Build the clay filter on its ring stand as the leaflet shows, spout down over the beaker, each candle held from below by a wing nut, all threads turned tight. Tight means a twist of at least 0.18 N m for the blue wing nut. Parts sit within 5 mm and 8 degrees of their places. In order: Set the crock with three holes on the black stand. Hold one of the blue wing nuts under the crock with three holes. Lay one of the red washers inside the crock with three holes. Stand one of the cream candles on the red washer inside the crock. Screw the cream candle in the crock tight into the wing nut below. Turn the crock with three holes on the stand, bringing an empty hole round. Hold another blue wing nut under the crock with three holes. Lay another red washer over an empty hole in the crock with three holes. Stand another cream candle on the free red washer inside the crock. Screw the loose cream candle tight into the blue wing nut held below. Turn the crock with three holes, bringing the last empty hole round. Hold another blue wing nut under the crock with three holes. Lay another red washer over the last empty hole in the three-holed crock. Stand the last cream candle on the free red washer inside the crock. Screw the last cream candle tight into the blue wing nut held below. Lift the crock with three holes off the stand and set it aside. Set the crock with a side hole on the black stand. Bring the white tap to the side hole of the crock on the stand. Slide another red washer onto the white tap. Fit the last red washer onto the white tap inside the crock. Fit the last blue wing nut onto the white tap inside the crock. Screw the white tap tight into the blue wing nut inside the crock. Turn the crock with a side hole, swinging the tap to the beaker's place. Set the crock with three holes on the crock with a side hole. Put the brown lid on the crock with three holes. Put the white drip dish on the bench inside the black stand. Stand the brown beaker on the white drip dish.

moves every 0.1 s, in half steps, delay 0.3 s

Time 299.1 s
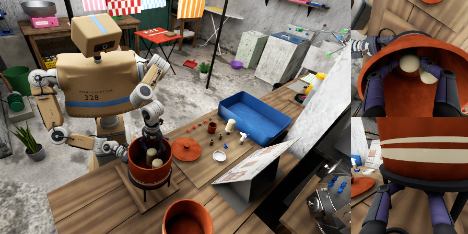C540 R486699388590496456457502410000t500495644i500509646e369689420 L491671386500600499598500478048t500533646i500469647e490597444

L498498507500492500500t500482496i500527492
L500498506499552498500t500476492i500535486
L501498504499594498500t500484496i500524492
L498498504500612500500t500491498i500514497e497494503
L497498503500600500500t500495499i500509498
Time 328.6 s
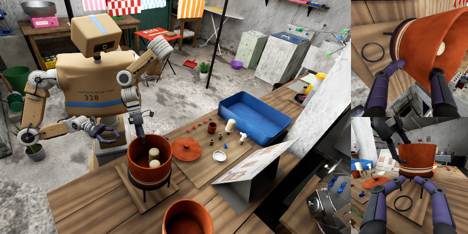C540 R443678409590496457457502410018t500483646i500517647e331692419 L481669398523581445531441426009t500509644i500483648e499580462

L555488506489566496500
L557486499487568497500e619602583
L555484491489568499500
L552480485487568500500
L549480477486568502500
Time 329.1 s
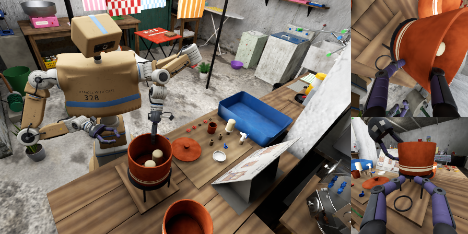C540 R444678409590496457457502410018t500483646i500517647e331692419 L495669399489581442486441421008t500509644i500484648e535596481

L546478471487566503500
L541480465488566505500
L534482463488562505500
L526482463490558506500
L522482461491554508500
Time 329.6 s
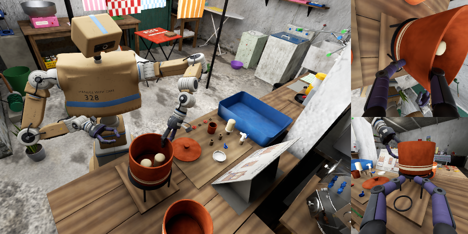C540 R444678409590496457457502410018t500483646i500517647e331692419 L507669394458580458445441442007t500509645i500485648e540605481

L516482463491548508500
L510482468491542508500
L503488485492526506500
L497496497
L493502504497502500500
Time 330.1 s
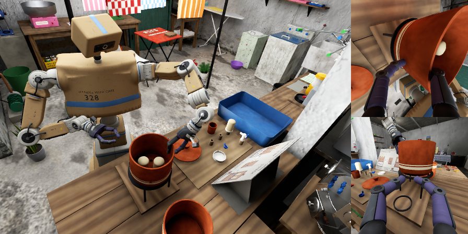C540 R444678409590496457457502410018t500483646i500517647e331692419 L513669384443580482424440474008t500509645i500485648e525607458

L491502505499500493500
L493498504499500496500
hold
hold
hold
